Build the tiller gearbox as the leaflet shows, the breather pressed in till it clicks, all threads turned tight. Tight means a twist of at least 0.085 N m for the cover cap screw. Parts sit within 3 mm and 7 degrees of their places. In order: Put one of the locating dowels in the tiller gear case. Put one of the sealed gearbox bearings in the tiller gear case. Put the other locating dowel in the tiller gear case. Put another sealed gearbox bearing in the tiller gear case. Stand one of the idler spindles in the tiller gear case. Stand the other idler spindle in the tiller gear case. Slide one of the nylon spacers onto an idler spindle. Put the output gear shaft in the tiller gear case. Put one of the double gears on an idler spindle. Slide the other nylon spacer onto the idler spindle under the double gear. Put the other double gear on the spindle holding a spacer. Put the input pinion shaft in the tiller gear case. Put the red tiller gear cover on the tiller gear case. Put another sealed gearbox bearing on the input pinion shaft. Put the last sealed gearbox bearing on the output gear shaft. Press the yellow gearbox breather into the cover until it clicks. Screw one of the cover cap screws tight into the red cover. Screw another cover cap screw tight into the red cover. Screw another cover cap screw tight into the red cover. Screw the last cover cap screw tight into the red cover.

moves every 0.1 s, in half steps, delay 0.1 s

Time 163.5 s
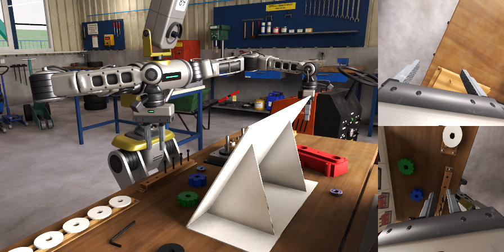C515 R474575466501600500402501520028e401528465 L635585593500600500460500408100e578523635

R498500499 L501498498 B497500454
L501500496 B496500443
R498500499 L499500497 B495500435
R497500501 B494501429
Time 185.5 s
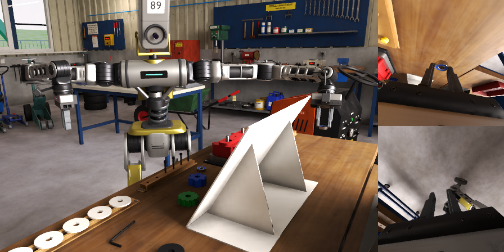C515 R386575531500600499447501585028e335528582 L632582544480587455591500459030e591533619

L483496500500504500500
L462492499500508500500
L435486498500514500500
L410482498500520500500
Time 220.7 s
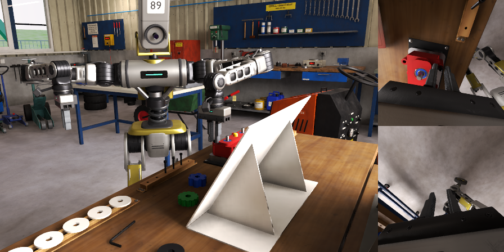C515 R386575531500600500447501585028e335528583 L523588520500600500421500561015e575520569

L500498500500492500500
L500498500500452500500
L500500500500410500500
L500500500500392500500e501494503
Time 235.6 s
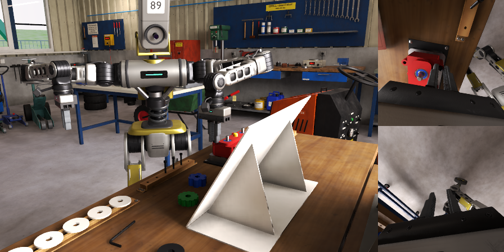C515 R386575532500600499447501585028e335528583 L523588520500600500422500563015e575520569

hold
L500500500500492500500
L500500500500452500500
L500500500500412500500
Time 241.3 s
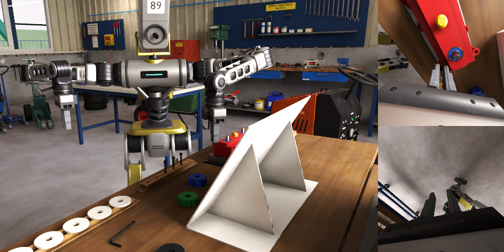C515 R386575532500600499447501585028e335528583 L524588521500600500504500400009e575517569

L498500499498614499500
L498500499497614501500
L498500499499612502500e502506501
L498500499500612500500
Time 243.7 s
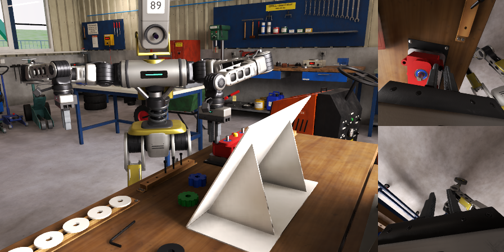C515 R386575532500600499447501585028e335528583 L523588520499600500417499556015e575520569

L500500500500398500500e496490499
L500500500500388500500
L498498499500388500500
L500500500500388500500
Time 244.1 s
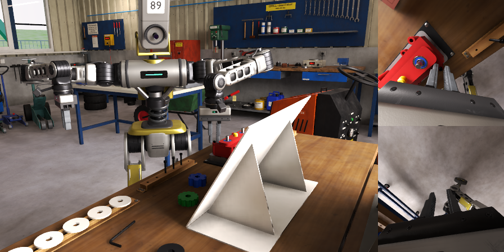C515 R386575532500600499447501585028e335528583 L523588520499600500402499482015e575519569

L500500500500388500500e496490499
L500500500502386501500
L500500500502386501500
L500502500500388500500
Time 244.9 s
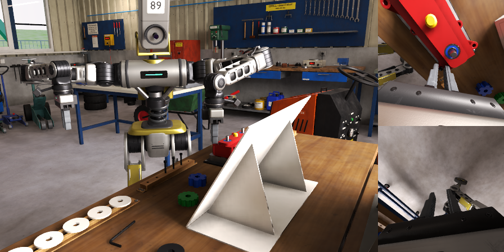C515 R386575532500600499447501585028e335528583 L523588520499600500528500404015e574517569

L500498500500386500500e496490499
L500500500502388501500
L500500500502388501500
L500500500500386500500e497490501
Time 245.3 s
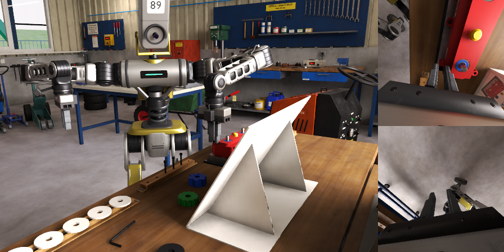C515 R386575532500600499447501585028e335528583 L523588520499600501590501457015e574515569

L500500500500386500500
L500500500500388500500
L501500498500388500500e494490498
L500500500503388499500
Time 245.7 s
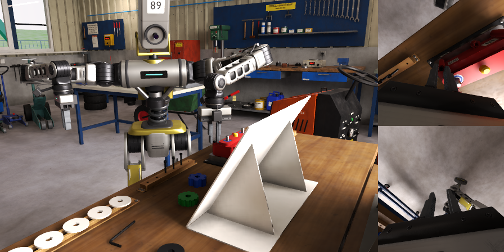C515 R386575532500600499447501585028e335528583 L523588520499600500593501538015e573513569

L500500500502388501500
L500500500500388500500
L500500500500386500500e496486501
L500500500501386498500
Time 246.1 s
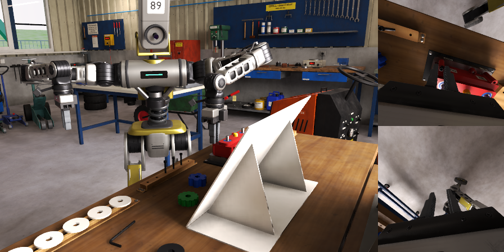C515 R386575532500600499447501585028e335528583 L523588520499600500534500594015e573511569

L500498500502388501500
L500500500502388501500
L500500500500412500500e492488497
L500500500500456500500
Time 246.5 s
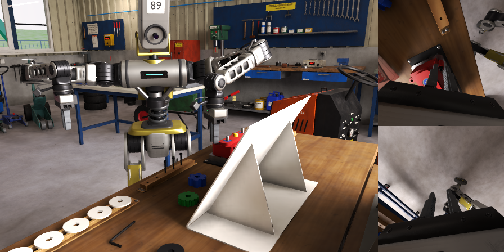C515 R386575532500600499447501585028e335528583 L523588520500600500459500591015e571509568

hold
hold
L500500500500500500485
hold
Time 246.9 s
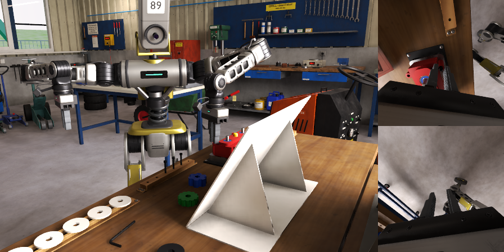C515 R386575532500600499447501585028e335528583 L523588520499600500454500589008e571508569

hold
hold
L500500500500526500500
L500500500500570500500
L501500498498602499500
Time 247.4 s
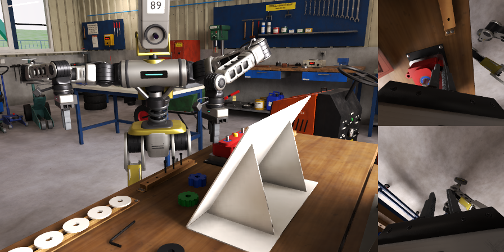C515 R386575532500600499447501585028e335528583 L523588520499600500467499594008e572509569

L501500498498612499500
L501500498498612499500e504506501
L501500498498612499500
L501500498498612499500
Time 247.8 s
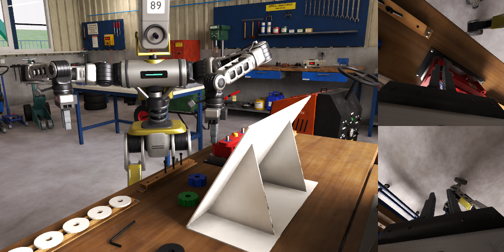C515 R386575532500600499447501585028e335528583 L523588521500600500546500589008e573512569

L501500498499612502500
L501500498499614502500e502506501
L499500497497614501500
L499500497498612499500
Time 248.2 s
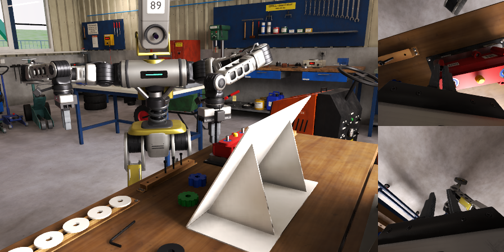C515 R386575532500600499447501585028e335528583 L523588521499600501597500525008e573514569

L499500497497612501500
L499500497497612501500e504506501
L499500497497612501500
L499500497499614502500
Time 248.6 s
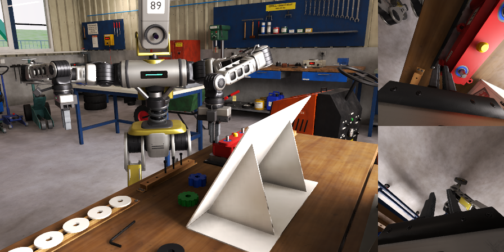C515 R386575532500600499447501585028e335528583 L524588521500600500584500445008e574515569

L499500497499614502500e502506501
L499500497497612501500
L499500497497612501500
L499498497500614500500
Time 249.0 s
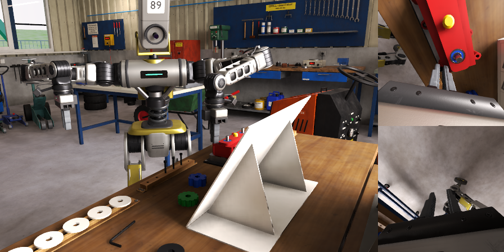C515 R386575532500600499447501585028e335528583 L524588521500600500516500401008e575517569

L498498499500614500500e500502500
L498498499497612501500
L498498499497612501500
L498498499500614500500e499502497
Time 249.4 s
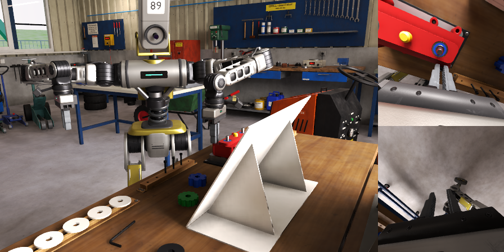C515 R386575532500600500447501585028e335528583 L523588520499600500437500422008e575519569

L498498499500614500500
L498500499500614500500
L498500499497614501500
L500500500499614502500e500502500
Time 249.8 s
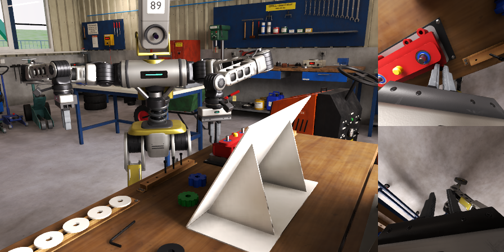C515 R386575532500600499447501585028e335528583 L523588520500600500400500494009e575520569

L500500500500614500500
L500500500500588500500
L500500500500544500500
hold
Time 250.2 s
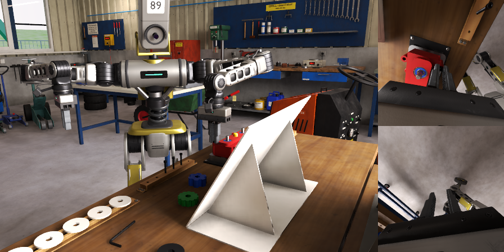C515 R386575531500600499447501585028e335528583 L523588520499600500420499560009e575520569

hold
L500500500500502500510
L500500500500502500506
L500500500500492500500
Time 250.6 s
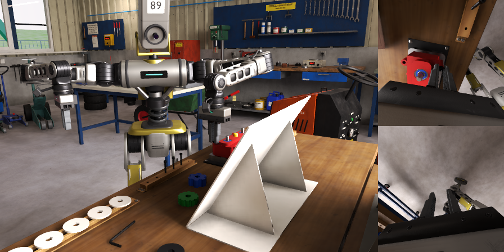C515 R386575532500600499447501585028e335528583 L523588520499600500421499562019e575520569

L500500500500454500500
L500500500501412498500e498492499
L500500500501392498500
L500500500500388500500
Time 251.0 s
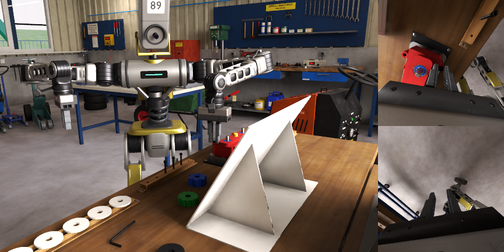C515 R386575532500600499447501585028e335528583 L523588520500600500403500523015e575519569

L500500500500388500500e501492503
L500500500500388500500
L500500500500386500500
L500500500500386500500e501494503
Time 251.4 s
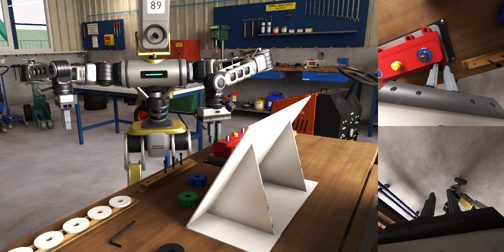C515 R386575532500600499447501585028e335528583 L523588520500600500418500443015e575518569

L500500500500388500500
L500500500500388500500
L500500500502388501500e499490502
L500500500500388500500
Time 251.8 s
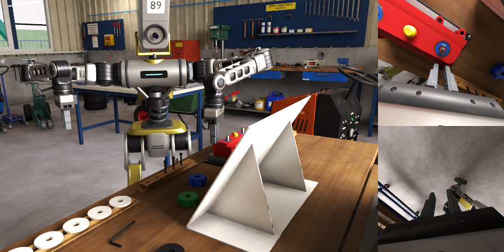C515 R386575532500600499447501585028e335528583 L523588520500600500487500401015e574517569

L500498500500388500500
L500500500500388500500
L500500500500386500500e499490502
L500498500500394500500
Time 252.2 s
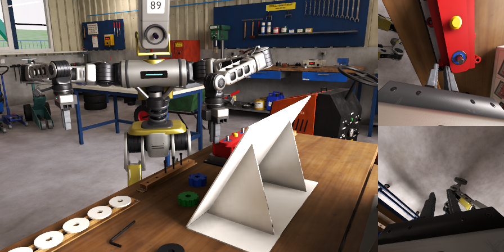C515 R386575532500600499447501585028e335528583 L523588520500600500565500424015e574516569

L498482499500434500500
L495466496500476500509
L478448484500492500500
L456442468500490500500
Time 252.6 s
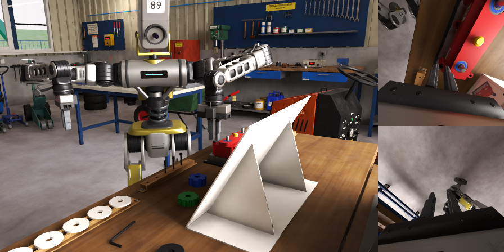C515 R386575532500600499447501585028e335528583 L523583520500600500590500456024e573513568

L435456451500484500500e441470451
L423478443500482500500e424478439
L418490439500480500500
L418494439500480500500
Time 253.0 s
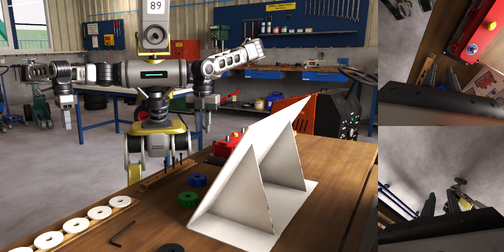C515 R386575532500600499447501585028e335528583 L508575509500600500594500467024e558508556

L428514447500484500500
L443532458499488502500
L468542476499492502500
L489538490
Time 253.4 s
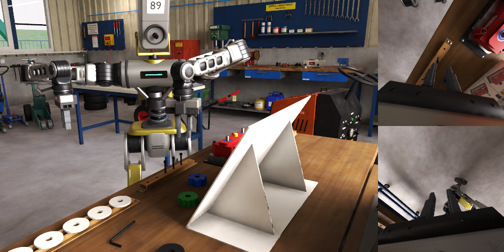C515 R386575531500600499447501585028e335528583 L494580498499600501598501478024e545512548

L499526497
L500512500498500499500
hold
hold
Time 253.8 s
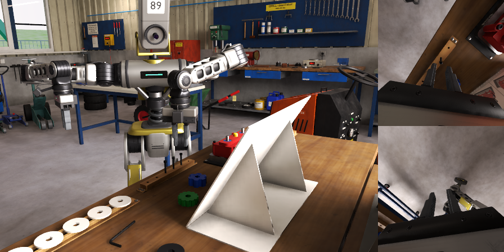C515 R386575532500600499447501585028e335528583 L493584498499600500598501478024e544513547

hold
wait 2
L500516500
L499530502
L499536502501502498500
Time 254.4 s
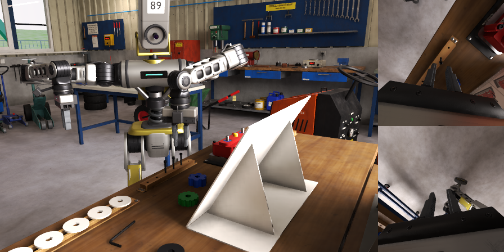C515 R386575532500600499447501585028e335528583 L493586498499600500598500478024e544515547

L499532502
L500522500500500500500
L500512500
hold
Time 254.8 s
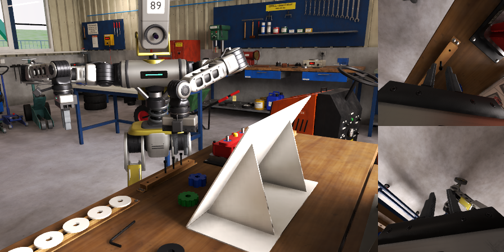C515 R386575532500600499447501585028e335528583 L493592498500600500598500478024e544517546

hold
L500500500500500500476
hold
hold
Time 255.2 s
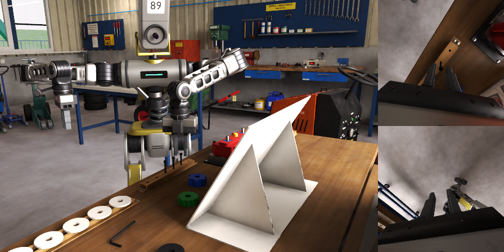C515 R386575532500600499447501585028e335528583 L493592498500600500598500478009e544517546

hold
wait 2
L500482500
L500458500
L500432500
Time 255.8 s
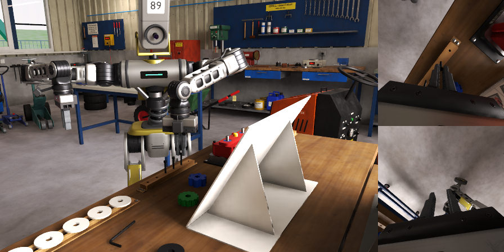C515 R386575531500600500447501585028e335528583 L493590498500600500598500478008e544515546

L504416501
L519412511500492500500e517452523
L541420523500484500500e537452534
L565448538502476501500
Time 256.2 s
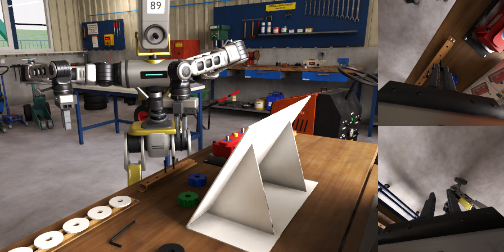C515 R386575531500600500447501585028e335528583 L496572500500600499598500482008e549506551

L583476548502468501500
L592492552501466498500
L592492552501466498500
L589492553502466501500
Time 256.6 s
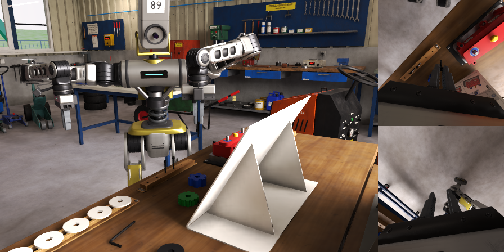C515 R386575532500600500447501585028e335528583 L514567510500600499600500504008e565504564

L589490553502466501500
L591490554501466498500e560508576
L592492552501466498500e555512579
L590492551503466499500e550522579
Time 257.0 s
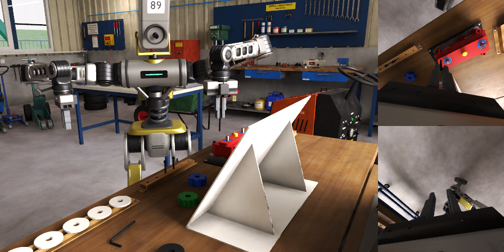C515 R386575532501600500447501585028e335528583 L533564522500600500595500530008e579506581

L592492552503464499500e546532580
L592492552501464498500e541538581
L588496552500468500500e535546576
L574518543500472500500e526548564
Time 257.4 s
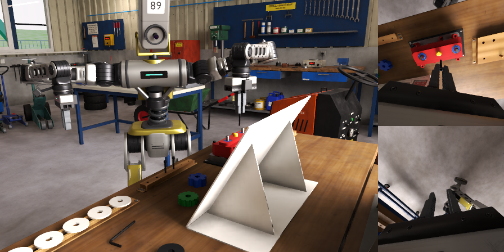C515 R386575531501600499447501585028e335528583 L553563533500600500585500553008e588515598

L557542531501478498500e517540548
L533548516e508528524
L511540506501496498500e504520508
L502524501e502514501
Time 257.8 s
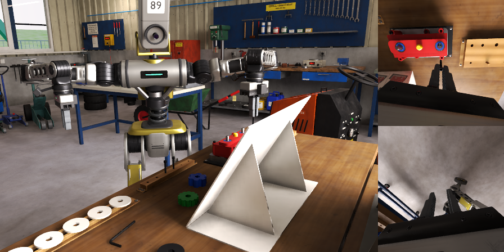C515 R386575532500600499447501585028e335528583 L563571539500600500577500564008e590522605

L500512500500500500500
L500504500
hold
hold
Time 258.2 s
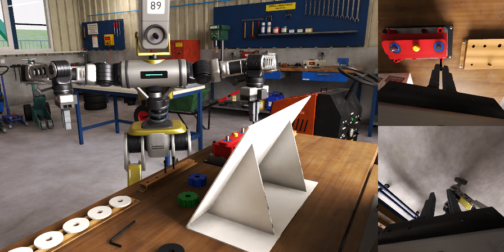C515 R386575532500600499447501585028e335528583 L563573539500600500577500564008e590523605

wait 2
L500506500
L502512501
L501514503
L500510500
L500508500499506502500
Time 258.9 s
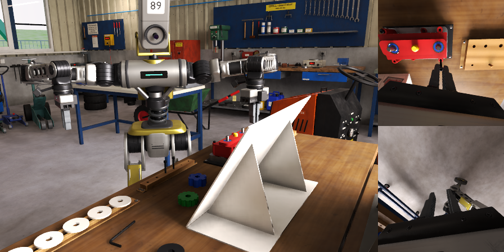C515 R386575532500600499447501585028e335528583 L563575539500600500577500564008e591524605

L500506500499512502500
L500506500500522500500
L500506500500530500500
L498506499500532500500
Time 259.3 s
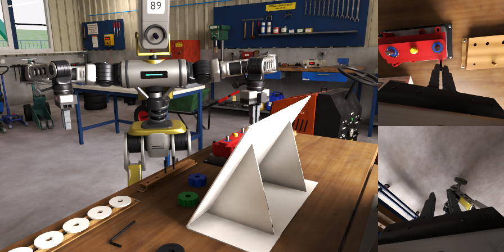C515 R386575532500600499447501585028e335528583 L563577539500600500584500554008e591524605

L498508499500530500500
L498518499500522500500
L500528500
L500530500499502502500
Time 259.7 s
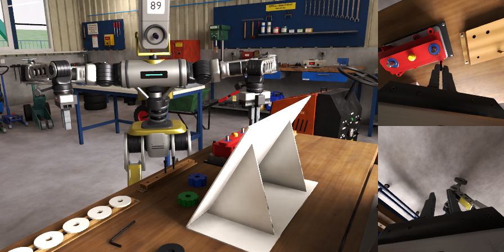C515 R386575532500600499447501585028e335528583 L563580539500600500593500538008e591525605

L501528498499502502500
L500524500500504500500
L500518500500508500500
L500512500500520500500
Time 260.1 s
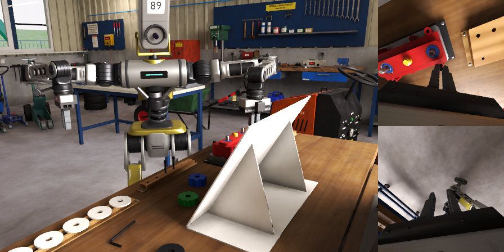C515 R386575531500600499447501585028e335528583 L563585538499600500594500535008e591526605

L500510500500532500500
L500508500498536499500
L500508500498534499500
L500504500500522500500
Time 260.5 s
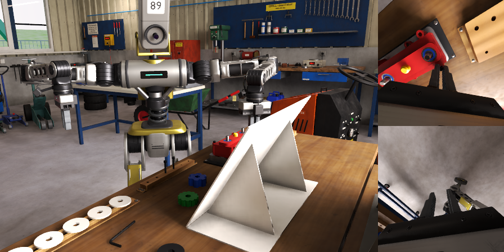C515 R386575531500600499447501585028e335528583 L563588538500600500599500513008e591526605

hold
hold
L500502500500542500500
L500502500500586500500
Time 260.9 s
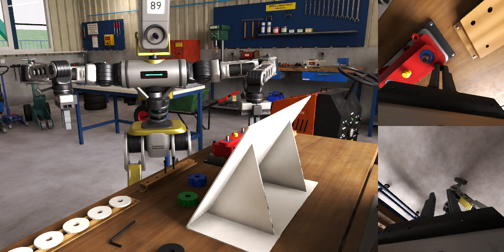C515 R386575532500600499447501585028e335528583 L563588538500600500600500503008e591526605

L500502500500602500500
L500502500500602500500
L500502500500604500500
L500502500500604500500
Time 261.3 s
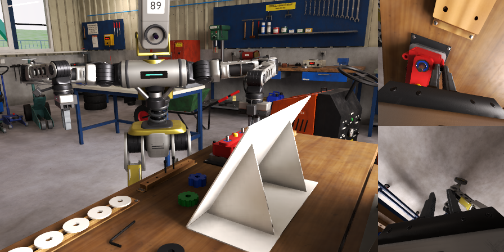C515 R386575532500600499447501585028e335528583 L563588538500600500575500434008e591527605

L500502500500604500500
L500502500498604499500e498496499
L500502500498604499500
L501502498500604500500
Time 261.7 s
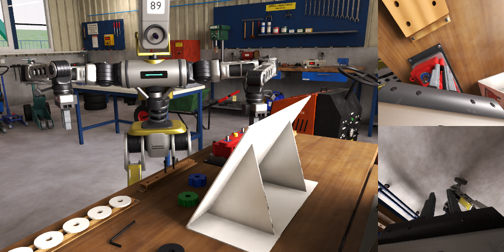C515 R386575532500600499447501585028e335528583 L563588539500600500508500400008e591527605

L501502498500602500500
L501502498500602500500
L501502498500604500500
L501502498498604499500
